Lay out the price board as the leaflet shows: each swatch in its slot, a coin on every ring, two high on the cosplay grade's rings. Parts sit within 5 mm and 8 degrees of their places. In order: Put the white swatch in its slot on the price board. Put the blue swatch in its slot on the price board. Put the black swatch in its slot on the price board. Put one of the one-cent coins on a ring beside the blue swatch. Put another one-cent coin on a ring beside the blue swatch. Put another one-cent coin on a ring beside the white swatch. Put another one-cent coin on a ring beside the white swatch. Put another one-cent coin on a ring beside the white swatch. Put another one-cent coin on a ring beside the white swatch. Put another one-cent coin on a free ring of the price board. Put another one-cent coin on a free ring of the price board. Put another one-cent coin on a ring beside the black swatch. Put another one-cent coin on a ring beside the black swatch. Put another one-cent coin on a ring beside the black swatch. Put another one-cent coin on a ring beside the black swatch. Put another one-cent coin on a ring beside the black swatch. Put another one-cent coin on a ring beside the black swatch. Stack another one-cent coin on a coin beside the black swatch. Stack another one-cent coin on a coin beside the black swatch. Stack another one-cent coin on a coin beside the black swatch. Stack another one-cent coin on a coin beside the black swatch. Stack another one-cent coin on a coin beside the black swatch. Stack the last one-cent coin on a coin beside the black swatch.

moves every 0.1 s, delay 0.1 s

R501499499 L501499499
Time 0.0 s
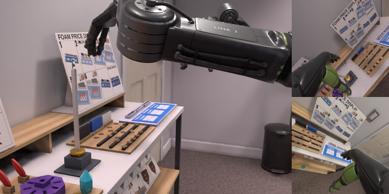C513 R547537544499600500419499558096t515488623i521606624m504606625r487607622l472604602e627531552 L477517468500600500581499442096t515512623i521394624m504394625r487393622l472396602e500501383

B503498503
B511494509
B522488518
B533482526
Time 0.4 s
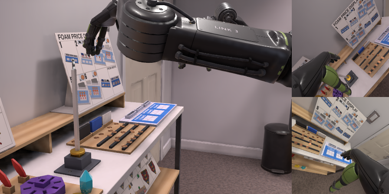C513 R544536545499600501418499557096t515488623i521606624m504606625r487607622l472604602e625531554 L475517467500600500582500443096t515512623i521394624m504394625r487393622l472396602e500501384

B542477534
B548474539
B552472542
B554472544
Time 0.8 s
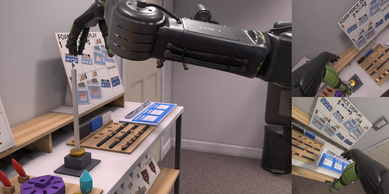C513 R521537557499600500412499548096t515488623i521606624m504606625r487607622l472604602e604531571 L461518472500600499588499452096t515512623i521394624m504394625r487393622l472396602e496501390

B553472544
B550474541
B545476536
B537480529
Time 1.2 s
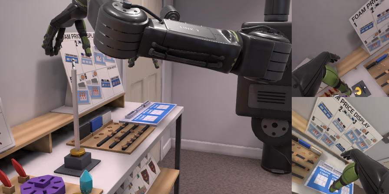C513 R493537566500600500407500536096t515488623i521606624m504606625r487607622l472604602e573531591 L444518475501600499593499464096t515512623i521394624m504394625r487393622l472396602e489501397

B526485522
B515492513
hold
hold
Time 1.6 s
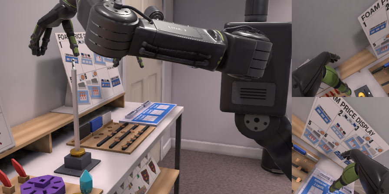C513 R480537569500600500405500531096t515488623i521606624m504606625r487607622l472604602e555531600 L436518475501600499595499469096t515512623i521394624m504394625r487393622l472396602e485501400

hold
hold
hold
hold
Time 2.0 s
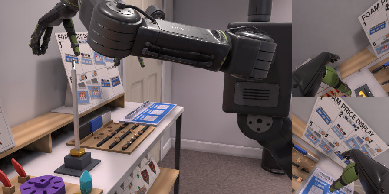C513 R481537568499600500405499531096t515488623i521606624m504606625r487607622l472604602e555531599 L437517474500600500595500469096t515512623i521394624m504394625r487393622l472396602e485501400

hold
hold
hold
hold
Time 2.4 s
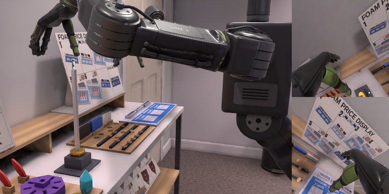C513 R481537568499600500405499531096t515488623i521606624m504606625r487607622l472604602e555531599 L437517474501600500595499469096t515512623i521394624m504394625r487393622l472396602e485501401

hold
R500500499499500500500
R500501496497500500500
R501503493495500499500
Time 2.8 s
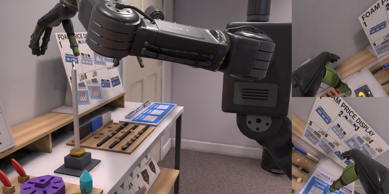C513 R481537568500600499405500531096t515488623i521606624m504606625r487607622l472604602e555531599 L437517474501600500595499469096t515512623i521394624m504394625r487393622l472396602e485501401

R501504490493500499500e501502500
R500505487490500499500e501502500
R500507485487500498500e502504500
R501508482484500497500e502505500
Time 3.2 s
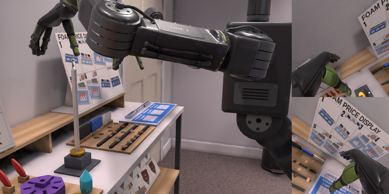C513 R481539563502599486405506530096t515488623i521606624m504606625r487607622l472604602e555532599 L437518474501600500595499469096t515512623i521394624m504394625r487393622l472396602e485501401

R502507479482500497500e503506500
R502506476479501496500e502507499
R502503474477503495500e502506499
R503502472474504494500e503508499
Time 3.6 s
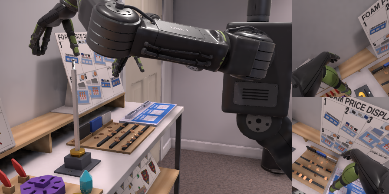C513 R481543552507591459406520528096t515488623i521606624m504606625r487607622l472604602e556535599 L437517474501600500595499469096t515512623i521394624m504394625r487393622l472396602e485501401

R504499471471504492500e504510499
R504495472469505490500e505510499
R504490473467507489500e504510498
R503486475465508486500e506511499
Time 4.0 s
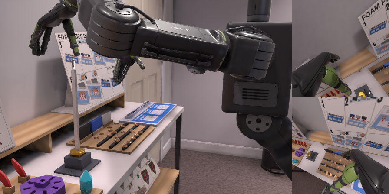C513 R483541538514563423412544520096t515488623i521606624m504606625r487607622l472604602e558538599 L437517474501600500595499469096t515512623i521394624m504394625r487393622l472396602e485501401

R501481478462509484500e506511499
R498476484461510482500e507511499
R496472490459511479500e507511498
R492469496457511476500e507511498
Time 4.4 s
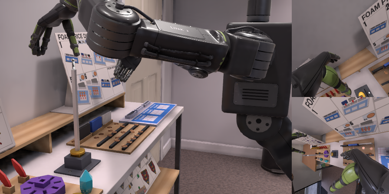C513 R483530529511508401429571498096t515488623i521606624m504606625r487607622l472604602e561543599 L437517474501600500595499469096t515512623i521394624m504394625r487393622l472396602e485501401

R487468503456511473500e506510498
R482468509454511470500e505509498
R477469514451510466500e503508497
R471474516449509461500e500507497
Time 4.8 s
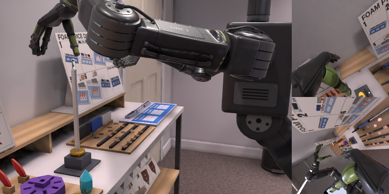C513 R475514532483445419460579454096t515488623i521606624m504606625r487607622l472604602e563547598 L437517474501600500595499469096t515512623i521394624m504394625r487393622l472396602e485501401

R466480514449507458500e496503497
R464490508450504456500e492501496
R466499500453501455500e489497496
R469508493456500456500e487494497
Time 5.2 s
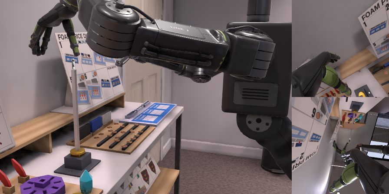C513 R457507539433431473496540408096t515488623i521606624m504606625r487607622l472604602e562548597 L437517474501600500595499469096t515512623i521394624m504394625r487393622l472396602e485501401

R473514489458501457500
R479519486461501458500
R484521486463502461500
R489523489465505463500
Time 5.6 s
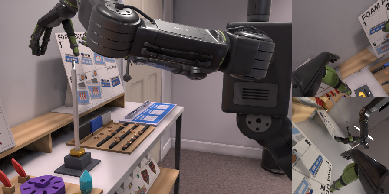C513 R445516536402481504501479402096t515488623i521606624m504606625r487607622l472604602e556545595 L437518474501600500595499469096t515512623i521394624m504394625r487393622l472396602e485501401

R494524492468508465500e489490498
R499523495470510467500e490488499
R503520498471512470500e491490499
R507519500474513472500e492493498
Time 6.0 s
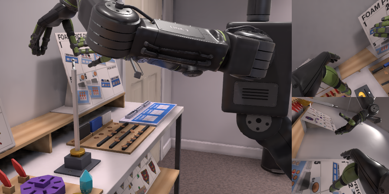C513 R442529534408536512468443424096t515488623i521606624m504606625r487607622l472604602e552542594 L437517474501600500595499469096t515512623i521394624m504394625r487393622l472396602e485501401

R511518502476514473500e492492498
R514516502478515475500e493492498
R517515503481516477500e493493498
R519513503484516479500e494492499
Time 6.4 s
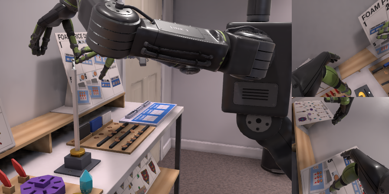C513 R448538534432573510431442456096t515488623i521606624m504606625r487607622l472604602e549539593 L437517474501600500595499469096t515512623i521394624m504394625r487393622l472396602e485501401

R521513503485516480500
R523511502487516481500
R524511502489515482500e494495497
R524509502491514483500e495493499
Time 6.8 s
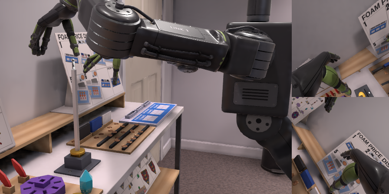C513 R458545535459591505409460487096t515488623i521606624m504606625r487607622l472604602e547537592 L437517474501600500595499469096t515512623i521394624m504394625r487393622l472396602e485501401

R524508503493514485500e495494498
R523506502495513486500e495495498
R522505503496512487500e496495499
R521503503497511489500
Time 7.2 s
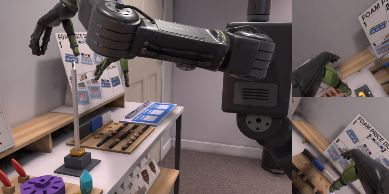C513 R469549537481598502402481509096t515488623i521606624m504606625r487607622l472604602e545534592 L437517474501600500595499469096t515512623i521394624m504394625r487393622l472396602e485501401

R519502503498510491500
R517501502498509492500
R515501502499507493500
R513501502500506494500
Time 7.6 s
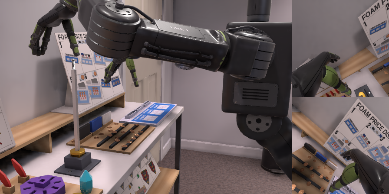C513 R477550538494600500403494524096t515488623i521606624m504606625r487607622l472604602e544533591 L437517474501600500595499469096t515512623i521394624m504394625r487393622l472396602e485501401

R511500502500505496500
R508500501500503497500
R505499501500502498500
hold
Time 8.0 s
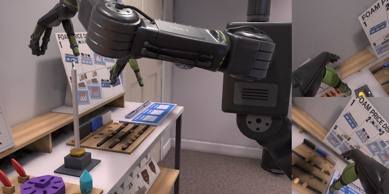C513 R481551539500600500405500530096t515488623i521606624m504606625r487607622l472604602e543532591 L437517474501600500595499469096t515512623i521394624m504394625r487393622l472396602e485501401

hold
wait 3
R502498500
hold
hold
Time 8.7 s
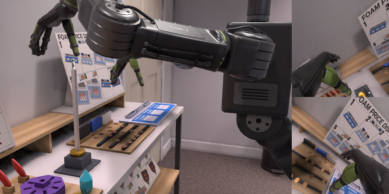C513 R481551539500600500405500531096t515488623i521606624m504606625r487607622l472604602e543532591 L437517474501600500595499469096t515512623i521394624m504394625r487393622l472396602e485501401

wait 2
Ri501500500r500487501l500497502
Ri502500500m501500500r500460494l502476507
Ri502500500m502500500r502439468l506444494
Rm502500500r503449451l507439465
Rr502475453l504461454
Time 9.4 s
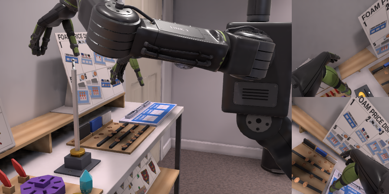C513 R481551539500600500405500531096t515488623i523605624m505606625r487565614l474577609e543532591 L437517474501600500595499469096t515512623i521394624m504394625r487393622l472396602e485501401

Rr501495474l502490464
Rl500501488
Rt500502501i501497501m500498500r500500497l501501495
R499506495501500502500t500512501i501485501m500488500
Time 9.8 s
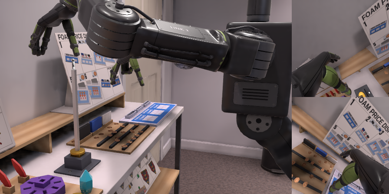C513 R481551539500600500405500531096t515488623i523606624m506606625r490540567l479538562e543532591 L437517474501600500595499469096t515512623i521394624m504394625r487393622l472396602e485501401

R497516489502500506500
R495525483503500509500t500513501i500489500m500488500
R494529479503500510500t500512500i500490500m500488500
R493531477504500511500t500513500i500488500m500488500e495519488
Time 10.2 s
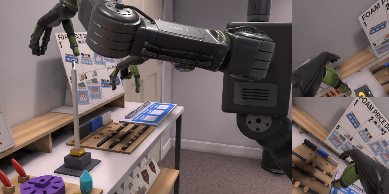C513 R479557535492600503405492531077t515500624i524591625m506594625r490540566l479539560e542537589 L437517474501600500595499469096t515512623i521394624m504394625r487393622l472396602e485501401

R493532477504500512500t500511500i500489500m500488500e495519486
R493532478504500512500t500511500i500488500m500488500
R493533478504500512500t500510500i500488500m500488500
R495529483503500510500t500509500i500494500m500488500
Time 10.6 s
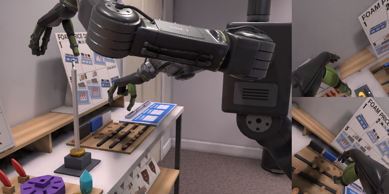C513 R475571525476597508408475530049t515514625i524577626m506579625r490540566l479539560e540545583 L437517474501600500595499469096t515512623i521394624m504394625r487393622l472396602e485501401

R498524489502500507500t500509500i500494500m500495500
R500518495501500505500t500503500m500496500
R501512498t500504500
R501506500t500504499i499497499m500496499l500500499
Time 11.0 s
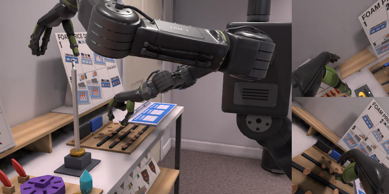C513 R473582520465593512412463529029t515525625i524568626m506569625r490540566l479539560e541553578 L437518474501600500595499469096t515512623i521394624m504394625r487393622l472396602e485501401

Rt500501500i500500499m500499500
Rt500501500
Ri500501500
hold
hold
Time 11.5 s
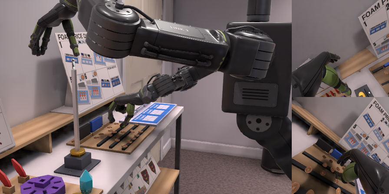C513 R473584520465593512412463529025t515527625i524567625m506567625r490540566l479539559e542554578 L437518474501600500595499469096t515512623i521394624m504394625r487393622l472396602e485501401

hold
R497506498500501500500e496500496
R494513496500502501500
R496513497500502501500
R501510499
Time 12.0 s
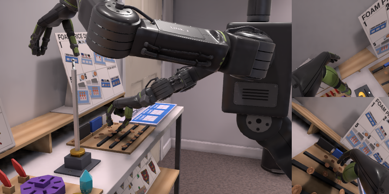C513 R471588519464593512412462530025t515527625i524567625m506567625r490540566l479539559e541555577 L437518474501600500595499469096t515512623i521394624m504394625r487393622l472396602e485501401

R505506499
R507503498
R510501497
R513500495
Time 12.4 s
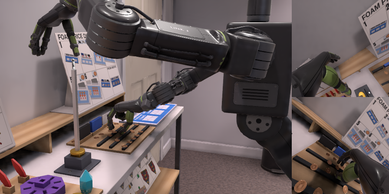C513 R473590518464592512413462531024t515528624i524567625m506567625r490540566l479539559e542557576 L437517474501600500595499469096t515512623i521394624m504394625r487393622l472396602e485501401

R515499495
R515499495t499496501
R514500496t499495501e500501499
R514500495e499500498
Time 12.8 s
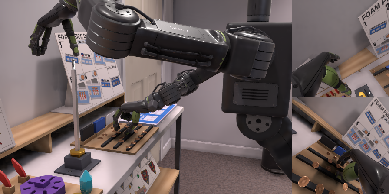C513 R479590516464592512413462531021t515530624i524567625m506567625r490540566l479539559e543559575 L437518474501600500595499469096t515512623i521394624m504394625r487393622l472396602e485501401

R514500495t499494501
R513499496t500493501
R507497498
R501494500t500492501
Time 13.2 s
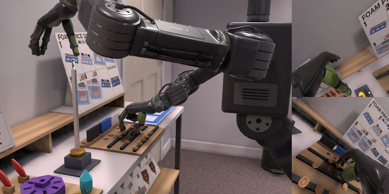C513 R484590514464593512413462531023t515529624i524567625m506567625r490540566l479539559e543560575 L437518474501600500595499469096t515512623i521394624m504394625r487393622l472396602e485501401

R498489501
R497483503500500499500t500497500
R493476513499500494500t500502500
R488472525496500489500t500504500
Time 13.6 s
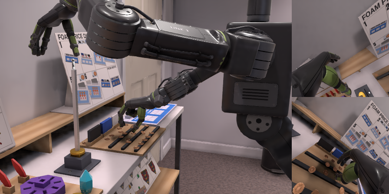C513 R483585515466593512412464531029t515522625i524567625m506567625r490540566l479539559e542558575 L437518474501600500595499469096t515512623i521394624m504394625r487393622l472396602e485501401

R485476534495500487500
R482483539495500487500e507475524
R481487542495500487500
R481489541495500487500
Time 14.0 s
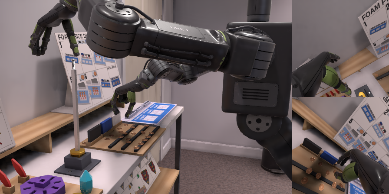C513 R476576530485599506407484533025t515526625i524567625m506567625r490540566l479539559e543549584 L437517474501600500595499469096t515512623i521394624m504394625r487393622l472396602e485501401

R486497532496500490500
R490503521497500494500
R495507512498500496500
R499507505
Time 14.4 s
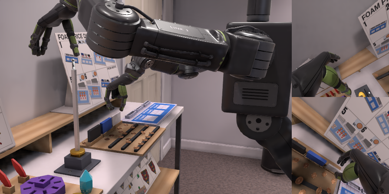C513 R470576542499600500406499533025t515526625i524567625m506567625r490540566l479539559e546543589 L437518474501600500595499469096t515512623i521394624m504394625r487393622l472396602e485501401

R501505501
hold
hold
hold
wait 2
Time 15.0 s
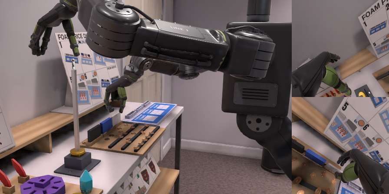C513 R470578542500600500406500533025t515526625i524567625m506567625r490540566l479539559e546544589 L437517474501600500595499469096t515512623i521394624m504394625r487393622l472396602e485501401

hold
R501501500
R501504500500501499500
R500511500
R500516500
R500514500
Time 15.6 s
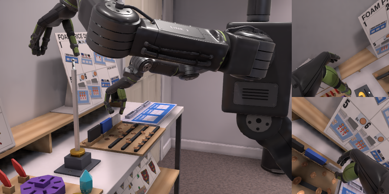C513 R470581543501600500406501534025t515526625i524567625m506567625r490540566l479539559e546545589 L437517474501600500595499469096t515512623i521394624m504394625r487393622l472396602e485501401

R501509501
R501504500
hold
hold
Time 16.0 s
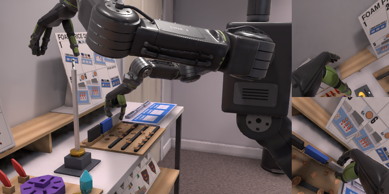C513 R469586543501600500406501534025t515526625i524567625m506567625r490540566l479539559e547547588 L437517474501600500595499469096t515512623i521394624m504394625r487393622l472396602e485501401

hold
Rt500507500i500497501m500495500
hold
Rt500507499i500496500m500495500
Rt500507500i500493500m500495500
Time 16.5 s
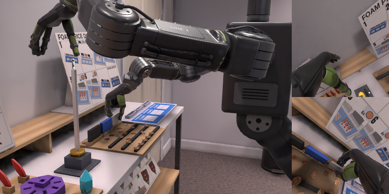C513 R469586543501600500406501534016t515532625i524564626m506563625r490540566l479539559e547547588 L437517474501600500595499469096t515512623i521394624m504394625r487393622l472396602e485501401

Rt500506500m500495500
Ri500494500m500495500
Rt500506500i500493500m500495500
Rt500506500i500493500m500494500
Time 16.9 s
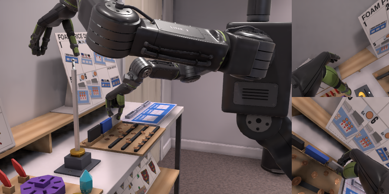C513 R469585543501600500406501534004t515538625i524557626m506557626r490540566l479539559e547547588 L437517474501600500595499469096t515512623i521394624m504394625r487393622l472396602e485501401

Rt500504499i500498499m500499499
Rt501509497i499497498m500498498r500500499l500501499
Rt501512495i499497497m500497497r500500497l501500497
Rt501510496i499496498l501500497
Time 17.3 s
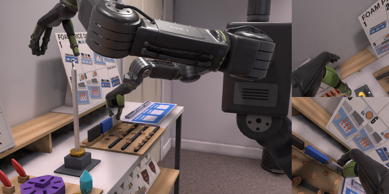C513 R469585543501600500406501534002t515539625i524556626m506557626r490540565l478539559e547547588 L437517474501600500595499469096t515512623i521394624m504394625r487393622l472396602e485501401

Ri499495498r500500497l501501497
Rr500500497l501500497
hold
Rr500500497l500500498
